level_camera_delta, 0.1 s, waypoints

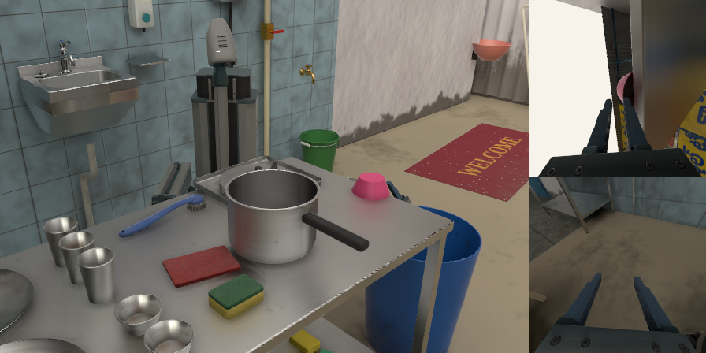R -545 982 1412, -79 62 2, 21 24 95, 60. L 371 654 1360, -48 -77 -43, -57 64 -51, 20. Camera 1455, 0 41 91, 100 0 0

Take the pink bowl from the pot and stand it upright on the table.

R500500500 L490495490500500500500
